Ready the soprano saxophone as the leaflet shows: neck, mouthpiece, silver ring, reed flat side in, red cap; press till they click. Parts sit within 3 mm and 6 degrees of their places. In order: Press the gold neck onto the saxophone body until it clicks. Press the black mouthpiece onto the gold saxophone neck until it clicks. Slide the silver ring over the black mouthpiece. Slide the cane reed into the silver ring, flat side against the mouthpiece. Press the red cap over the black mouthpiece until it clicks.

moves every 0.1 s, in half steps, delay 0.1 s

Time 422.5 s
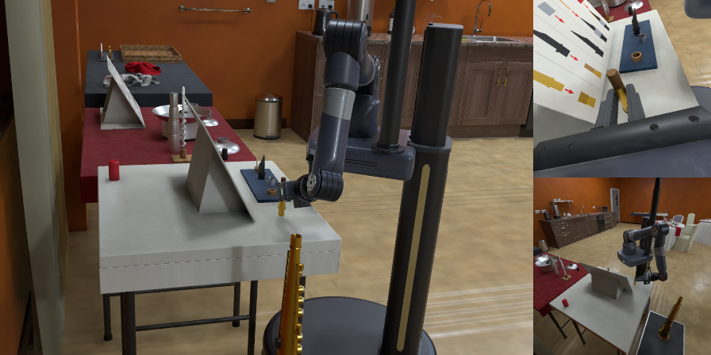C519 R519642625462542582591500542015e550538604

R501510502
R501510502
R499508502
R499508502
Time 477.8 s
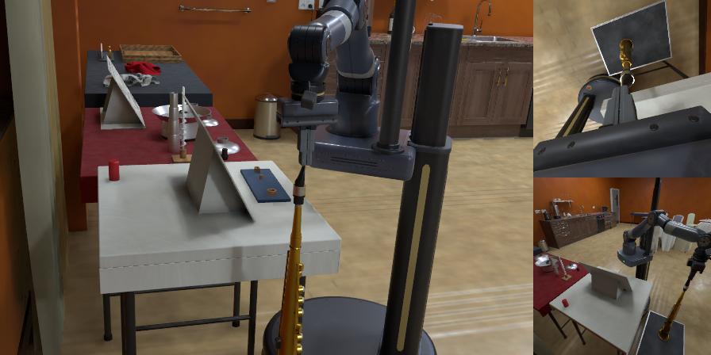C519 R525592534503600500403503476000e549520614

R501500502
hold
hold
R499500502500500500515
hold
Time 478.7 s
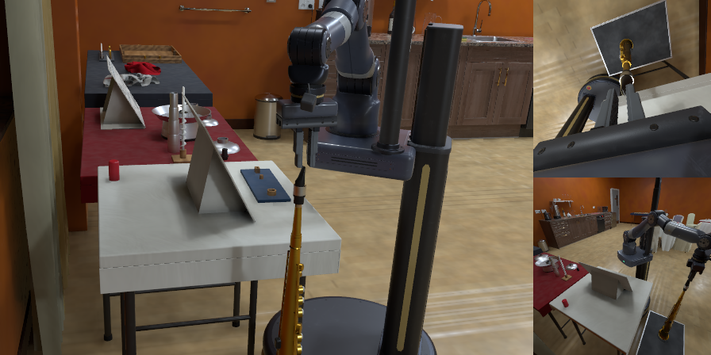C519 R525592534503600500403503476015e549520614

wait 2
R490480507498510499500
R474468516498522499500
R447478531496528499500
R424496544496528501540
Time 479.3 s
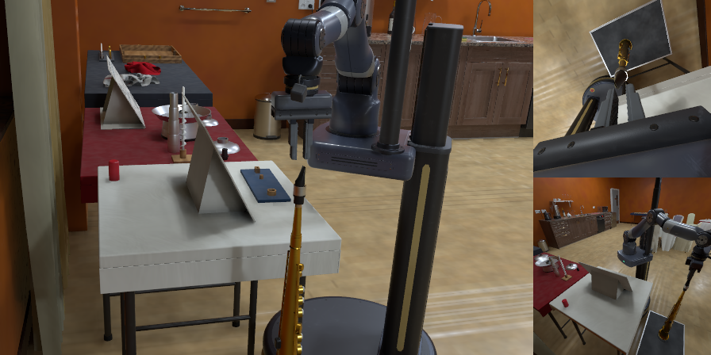C519 R519588537504600498401503489015e547517617

R409510553498528501540
R406520554498528501536
R405524552496528501500
R407522553496526501500
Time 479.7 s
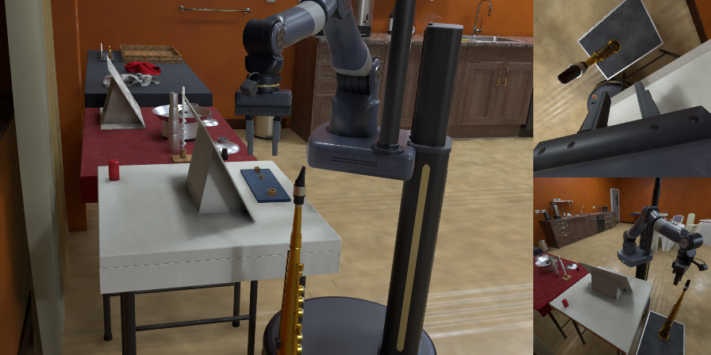C519 R499592548503600495401503510048e538514623

R407522553496528501500
R407524553496528501500
R407524551497526503500
R405524552497528503500
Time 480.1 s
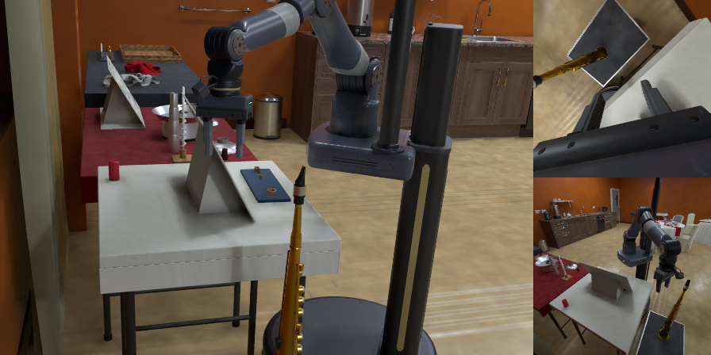C519 R478597559500600492405503530057e528515629

R407524553497528503500
R407524553499528502500
R405524552499526502500
R406526554497526503500
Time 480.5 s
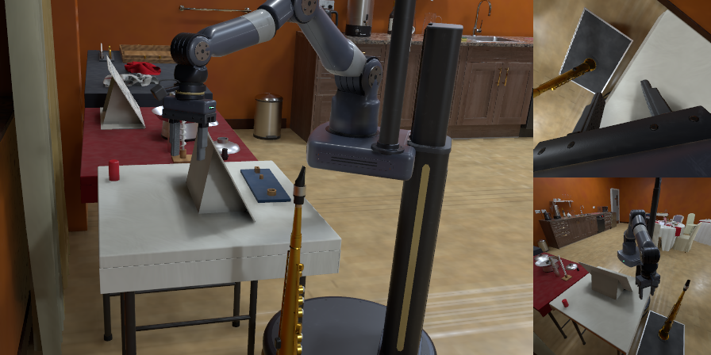C519 R457603571497599490413502549057e518521633

R408524555497528503500
R413522558497528503500
R417524565497528503500
R422524574499528502500
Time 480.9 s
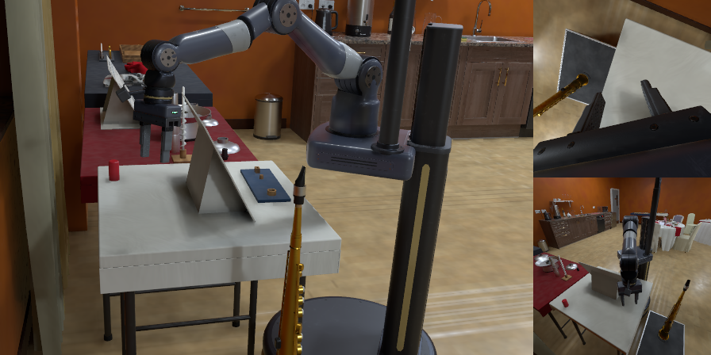C519 R435609585493599489427502568057e507528639

R431524582499528504500
R439524588497526505500
R451524594497526505500
R459524600499528502500
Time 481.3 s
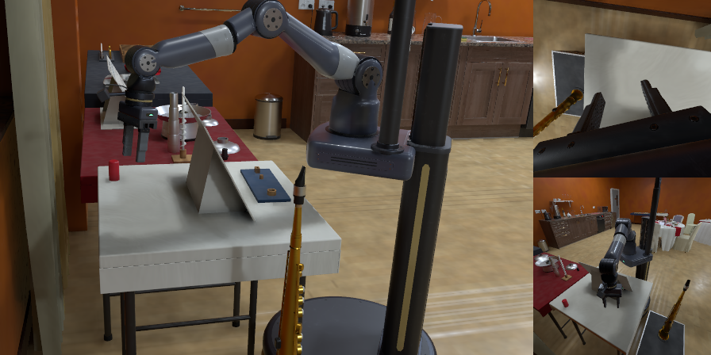C519 R423615605488599489442502582057e501530647

R462522601499528502500
R464522601499528504500
R464522601499528504500
R464522601499528504500
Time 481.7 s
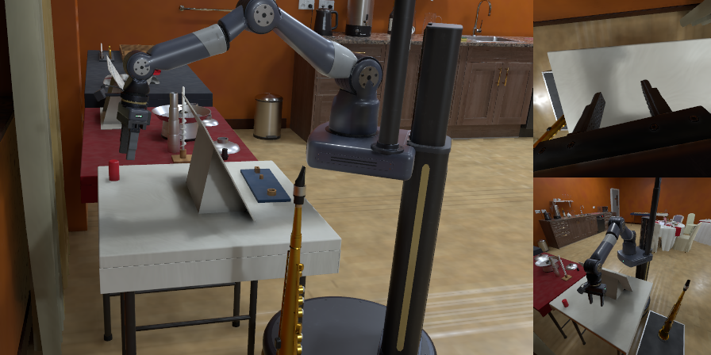C519 R414621627484598491461502592057e497528658

R464524601499526504500
R464522601501526504500
R464522603501528504500
R464522603501528504500
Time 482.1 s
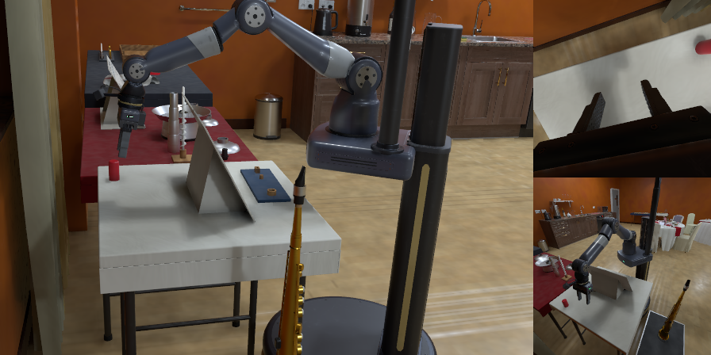C519 R405626650480598495481501598057e492531668

R464522603499526504500
R462522603499528504500
R464524603501528504500
R466524600501528504500
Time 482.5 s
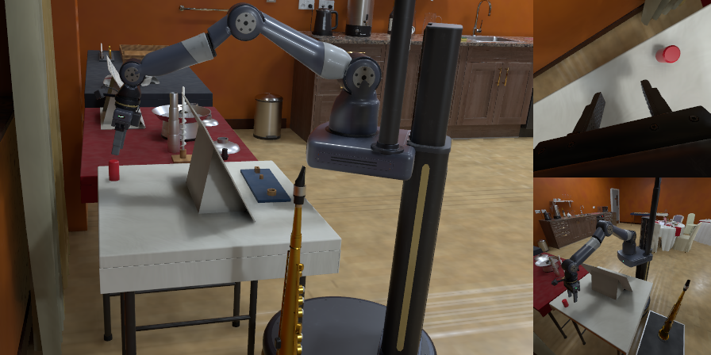C519 R397632672477597500502501600057e488538678

R468524593501528504500
R471526582501526504500
R480528558501526504500
R490526536501526504500
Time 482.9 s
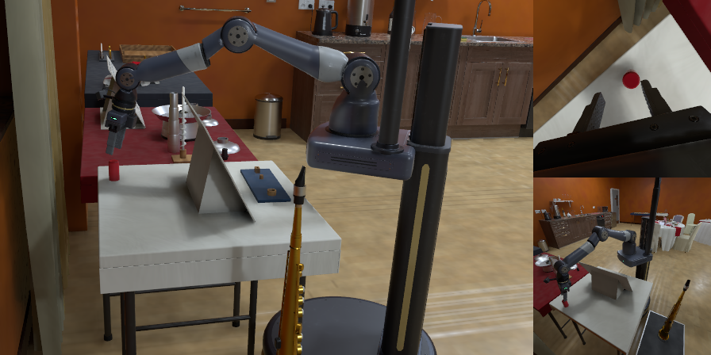C519 R391638687475597505522501598057e484547685

R496514516503516503500
hold
R502498499
hold
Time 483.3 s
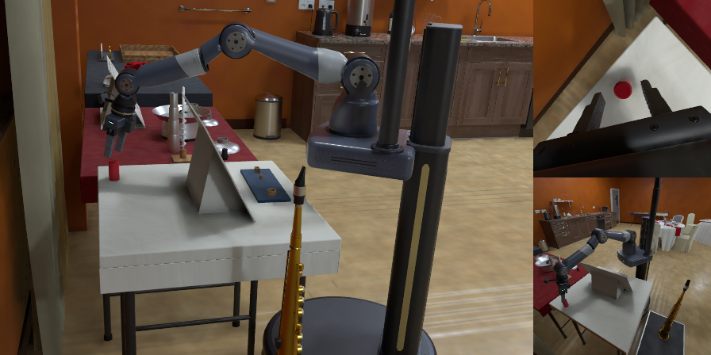C519 R391639689475596507527500596057e484549685

hold
hold
R504498501
R506498500
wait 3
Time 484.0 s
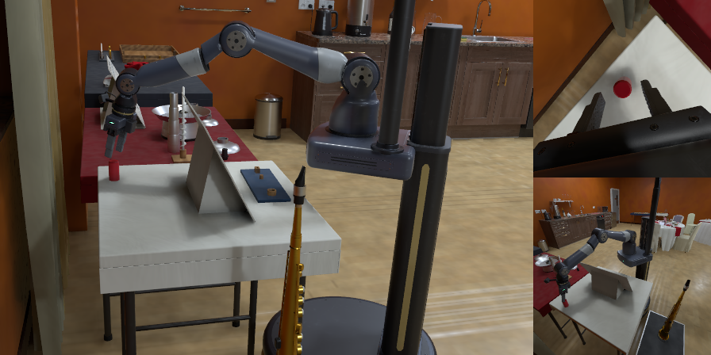C519 R391639688475596507526500596057e484549685

R500510500
R498522499
R498534499
R498536501
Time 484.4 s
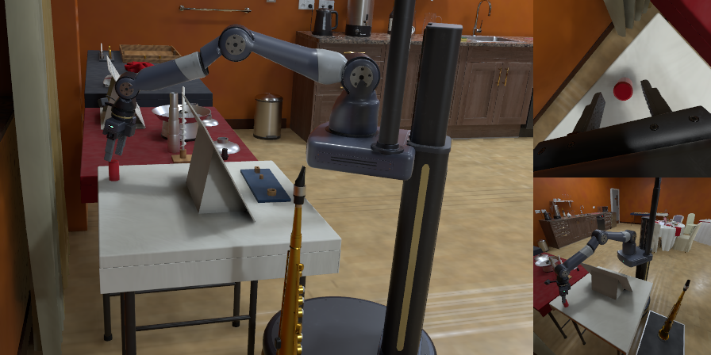C519 R391644688475596507526500596057e483553685

R501534502
R502526501
R502518501
R502508501
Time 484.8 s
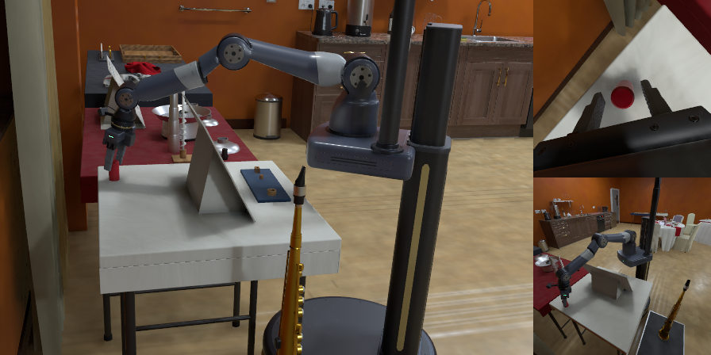C519 R390651688475596507526500596057e482558685

R502502501
hold
R502498501498500501460
R502498501498500501460
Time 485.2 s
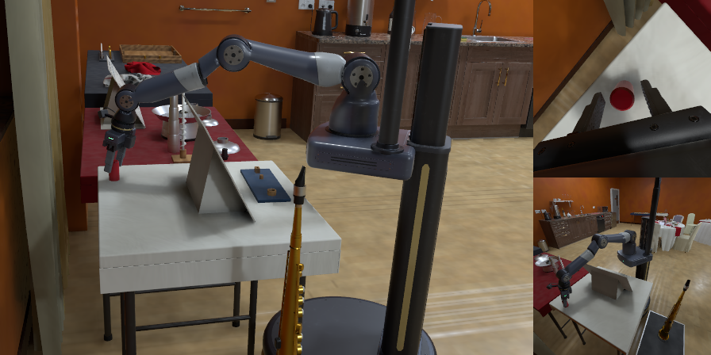C519 R391651688474596506527501596057e482558685

R502498501500500500460
hold
hold
hold
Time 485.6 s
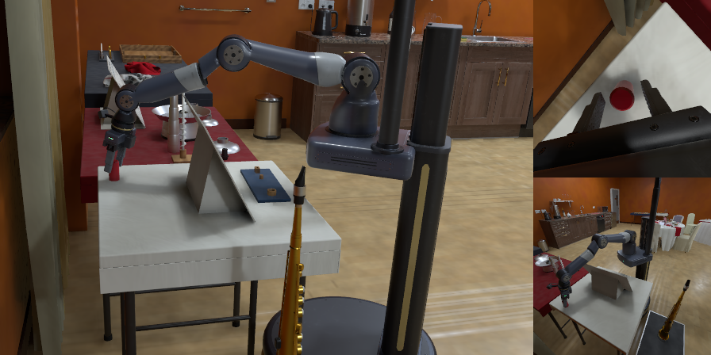C519 R391651688475596507526500596045e482558685

R502496501500500500460
R502496501500500500460
hold
hold
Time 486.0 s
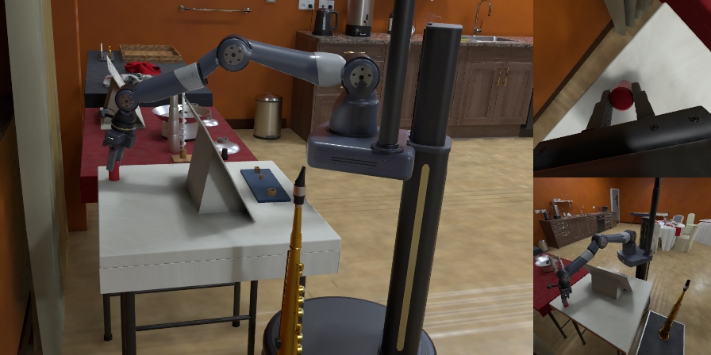C519 R391651688475597507526500596030e482558685

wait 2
R501476498
R505452490
R517440466
R527442437
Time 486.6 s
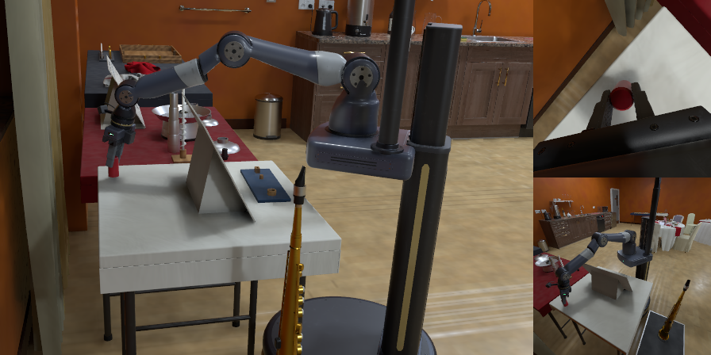C519 R392643685474596507526500596030e484550683

R533450417
R537458407
R540464404
R539466402
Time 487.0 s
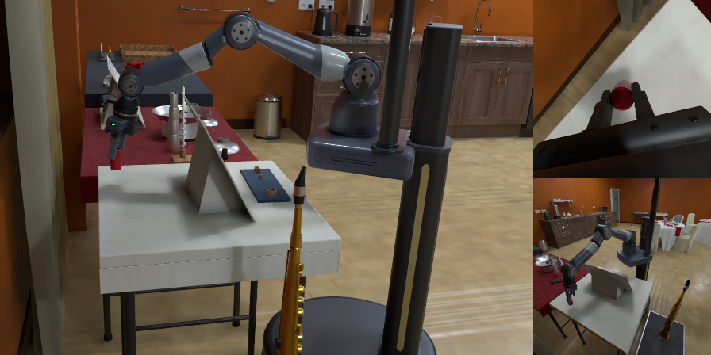C519 R398635667474596507526500596030e488538673

R540468404
R540466404
R538466405
R539468402
